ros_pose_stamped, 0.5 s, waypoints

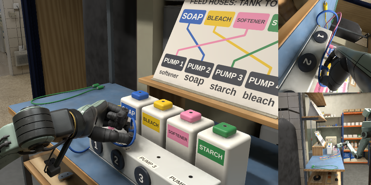R 672 177 105, 84 43 -31, -45 89 3, 2, tips 23 41 129, 24 70 131, 8 54 76, -14 51 67. Base. Camera 904 -453 443, -31 89 -32, 94 33 0
pose: {position: {x: 0.6721, y: 0.1775, z: 0.1051}, orientation: {x: -0.177, y: 0.791, z: 0.148, w: 0.567}}
gripper: {position: 0.0017}
thumb: {thumb_x: 0.0233, thumb_y: 0.0411, thumb_z: 0.1287}
index: {index_x: 0.0241, index_y: 0.0701, index_z: 0.1311}
middle: {middle_x: 0.0082, middle_y: 0.0538, middle_z: 0.0759}
ring: {ring_x: -0.0136, ring_y: 0.0514, ring_z: 0.0670}
base: {forward: 0.0000, left: 0.0000, turn_left: 0.000}

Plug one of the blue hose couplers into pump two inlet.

pose: {position: {x: 0.6740, y: 0.1782, z: 0.0891}, orientation: {x: -0.160, y: 0.803, z: 0.169, w: 0.549}}
gripper: {position: 0.0000}
thumb: {thumb_x: 0.0254, thumb_y: 0.0629, thumb_z: 0.1157}
index: {index_x: 0.0291, index_y: 0.0492, index_z: 0.1170}
middle: {middle_x: 0.0082, middle_y: 0.0535, middle_z: 0.0758}
ring: {ring_x: -0.0136, ring_y: 0.0515, ring_z: 0.0669}
base: {forward: 0.0002, left: 0.0000, turn_left: -0.001}
